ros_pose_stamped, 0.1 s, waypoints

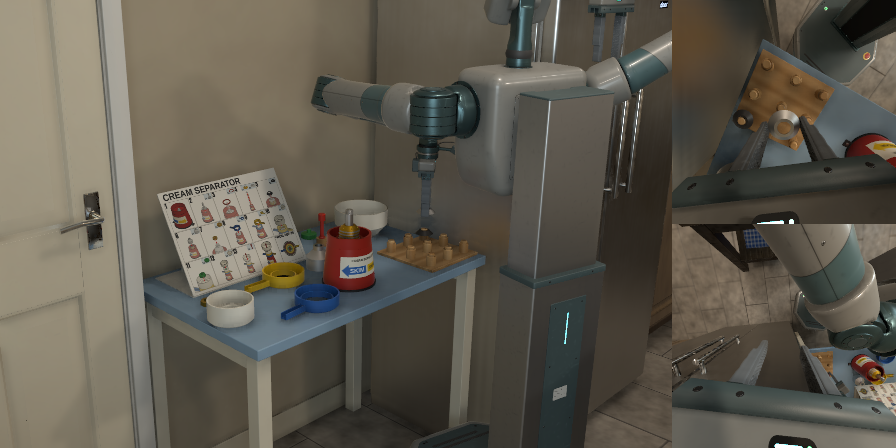R 132 -396 618, 0 0 -100, 0 100 0, 60. L 470 -54 139, 0 0 -100, -77 64 0, 57. Base. Camera -1439 1388 883, 82 -48 -32, -51 -86 0
right_pose: {position: {x: 0.1318, y: -0.3964, z: 0.6184}, orientation: {x: 0.000, y: -1.000, z: -0.002, w: 0.002}}
right_gripper: {position: 0.0597}
left_pose: {position: {x: 0.4696, y: -0.0536, z: 0.1387}, orientation: {x: -0.423, y: 0.906, z: 0.000, w: 0.000}}
left_gripper: {position: 0.0567}
base: {forward: 0.0000, left: 0.0000, turn_left: 0.000}

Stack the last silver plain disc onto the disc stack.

right_pose: {position: {x: 0.1313, y: -0.3973, z: 0.6185}, orientation: {x: 0.000, y: -1.000, z: -0.001, w: 0.000}}
left_pose: {position: {x: 0.4482, y: 0.0285, z: 0.1787}, orientation: {x: -0.425, y: 0.905, z: 0.006, w: 0.000}}
left_gripper: {position: 0.0527}
base: {forward: -0.0002, left: 0.0002, turn_left: 0.000}
